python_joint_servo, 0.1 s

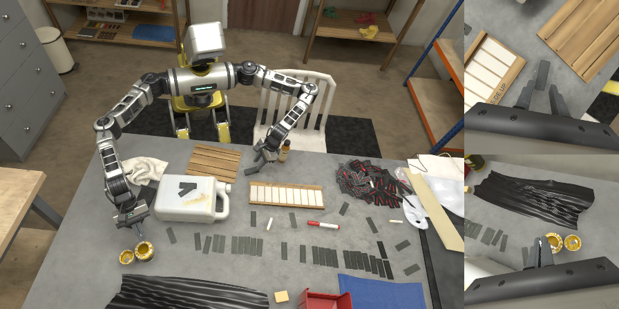R joints 91 43 -83 55 87 -62 0, 682 -336 865, 56 15 -82, 22 -97 -2, 1. L joints 81 60 -85 111 -84 73 -36, 415 188 767, 2 -34 -94, -100 -8 0, 32. Torso joints 242. Base. Camera 1090 -158 1848, -56 18 -81, 25 97 4
right.servo_j([1.586, 0.745, -1.441, 0.968, 1.524, -1.078, -0.004])
right.gripper.move(0.001)
left.servo_j([1.406, 1.047, -1.479, 1.944, -1.463, 1.272, -0.631])
left.gripper.move(0.032)
torso.move(0.242)
base.move(0.000, 0.000, 0.000)

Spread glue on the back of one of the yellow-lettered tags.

right.servo_j([1.632, 0.793, -1.420, 1.169, 1.506, -1.146, 0.191])
right.gripper.move(0.000)
